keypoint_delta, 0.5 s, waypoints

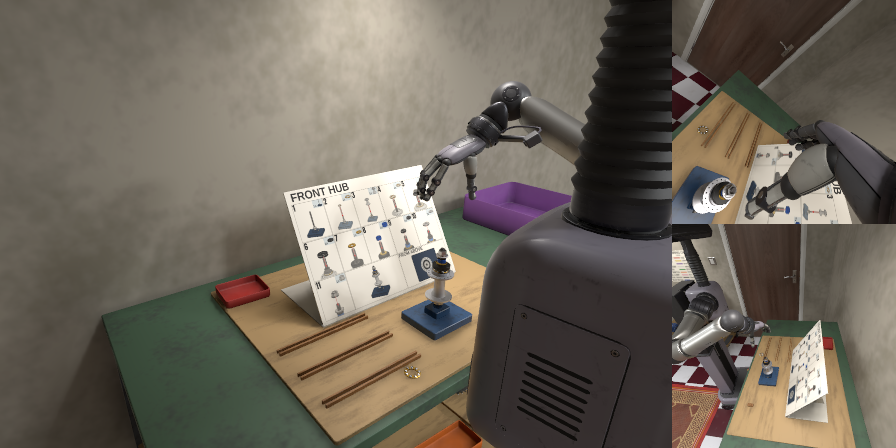R 213 246 763, -9 100 0, -96 -9 -27, 81, tips 13 -10 103, 18 89 104, 3 90 105, -11 90 102. Base. Camera 549, 0 37 93, 100 1 0

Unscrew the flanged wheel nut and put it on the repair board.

R511515504523493496521511503t500500500i500500500m500500500r500500500 B500500500
